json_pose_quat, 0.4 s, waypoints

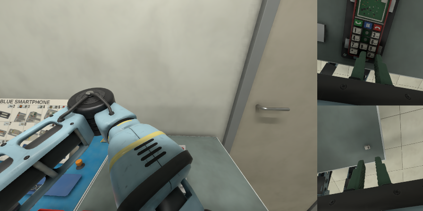R 383 -231 90, 0 0 -100, 33 -94 0, 22. L 303 5 41, 10 3 -99, 33 -94 0, 19. Base. Head 22 22. Camera 232 35 438, 86 35 -38, 37 -93 0
{"right": {"position": [0.383, -0.231, 0.090], "rotation": [0.001, -0.986, -0.169, 0.001], "gripper": 0.022}, "left": {"position": [0.303, 0.005, 0.041], "rotation": [0.008, -0.985, -0.166, -0.051], "gripper": 0.019}, "base": [0.000, 0.000, 0.000], "head": [0.383, 0.385]}

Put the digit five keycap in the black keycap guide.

{"right": {"position": [0.383, -0.230, 0.090]}, "left": {"position": [0.351, 0.090, 0.066], "rotation": [0.007, -0.986, -0.165, -0.032]}}
